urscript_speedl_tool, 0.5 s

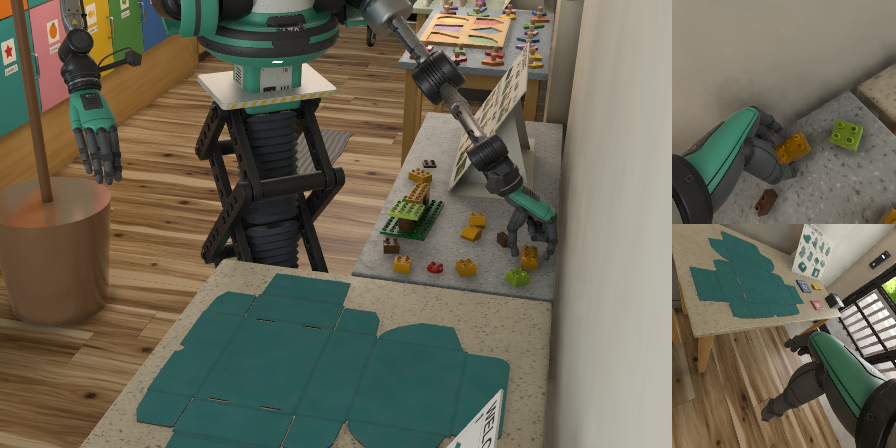R -412 632 1536, 0 100 0, 44 0 -90, 96, tips 15 -12 123, 21 106 124, 4 106 125, -13 107 122, -28 104 102. L 399 820 1573, -1 100 -2, -98 -1 19, 27, tips 16 -17 124, 15 -77 126, 6 -43 74, -10 -40 66, -22 -39 59. Base. Camera 843, 1 44 90, 100 -2 0

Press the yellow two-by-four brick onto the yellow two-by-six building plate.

speedl(in_tool([0.000, 0.000, 0.000, 0.00, 0.00, 0.00]), a=5) # right
rq_move(0) # right
set_thumb([0.000, 0.000, 0.000]) # right
set_index([0.000, 0.000, 0.000]) # right
set_middle([0.000, 0.000, 0.000]) # right
set_ring([0.000, 0.000, 0.000]) # right
set_little([0.000, 0.000, 0.000]) # right
speedl(in_tool([-0.001, 0.000, 0.007, 0.00, 0.00, 0.00]), a=5) # left
rq_move(212) # left
set_thumb([-0.002, -0.013, 0.000]) # left
set_index([-0.002, 0.018, 0.000]) # left
set_middle([0.000, 0.000, 0.000]) # left
set_ring([0.000, 0.000, 0.000]) # left
set_little([0.000, 0.000, 0.000]) # left
set_base([0.000, 0.000, 0.000])
